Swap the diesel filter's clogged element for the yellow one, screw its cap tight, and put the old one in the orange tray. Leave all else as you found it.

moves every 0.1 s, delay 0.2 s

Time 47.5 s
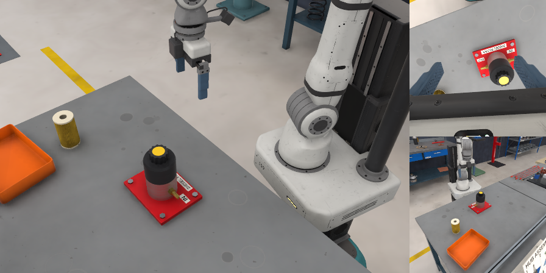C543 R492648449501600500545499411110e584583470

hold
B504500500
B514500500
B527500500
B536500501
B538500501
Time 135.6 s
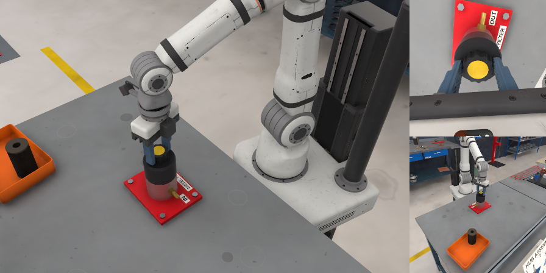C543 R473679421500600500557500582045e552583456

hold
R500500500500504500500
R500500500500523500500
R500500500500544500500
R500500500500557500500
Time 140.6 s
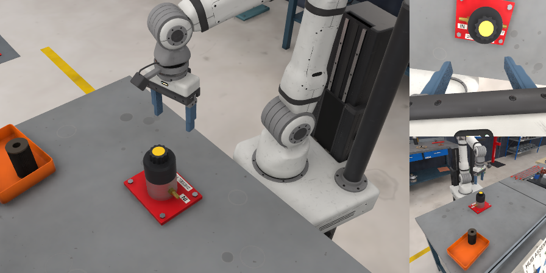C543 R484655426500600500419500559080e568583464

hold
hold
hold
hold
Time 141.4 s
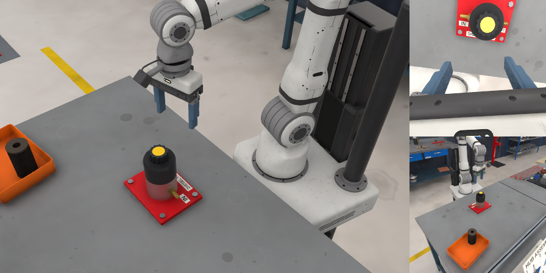C543 R485655426500600500419500559080e570584464

hold
hold
hold
hold
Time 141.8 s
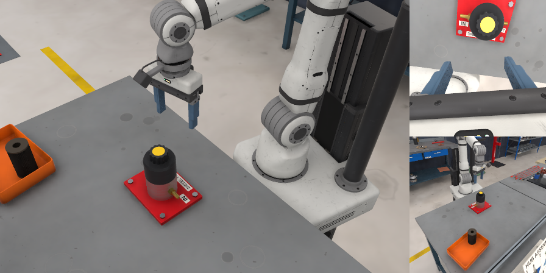C543 R485655426500600500419500559080e570584464

done
